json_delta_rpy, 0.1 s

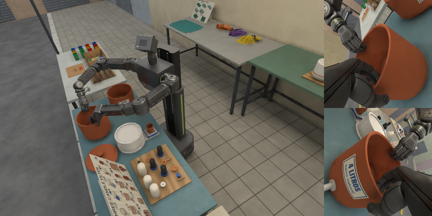R 570 -303 884, 29 -2 -96, 9 100 0, 28, tips 12 19 104, 18 60 105, 3 60 105, -11 60 102, -23 61 92. L 588 -84 885, 30 -3 -95, 9 100 0, 28, tips 13 -19 104, 18 -59 106, 3 -60 105, -10 -60 102, -24 -62 92. Base. Camera 823 1033 1858, -46 -60 -66, -73 68 -11

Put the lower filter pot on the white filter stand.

{"right": {"grip": 0.24, "thumb": {"thumb_x": 0.0, "thumb_y": 1.0, "thumb_z": 0.0}, "index": {"index_x": 0.0, "index_y": -1.1, "index_z": 0.0}, "middle": {"middle_x": 0.0, "middle_y": -1.0, "middle_z": 0.0}, "ring": {"ring_x": 0.0, "ring_y": -1.2, "ring_z": 0.0}, "little": {"little_x": 0.0, "little_y": -1.3, "little_z": 0.0}}, "left": {"grip": 0.22, "thumb": {"thumb_x": 0.0, "thumb_y": -1.0, "thumb_z": 0.0}, "index": {"index_x": 0.0, "index_y": 1.3, "index_z": 0.0}, "middle": {"middle_x": 0.0, "middle_y": 1.7, "middle_z": 0.0}, "ring": {"ring_x": 0.0, "ring_y": 1.2, "ring_z": 0.0}, "little": {"little_x": -0.4, "little_y": 1.2, "little_z": 0.0}}}
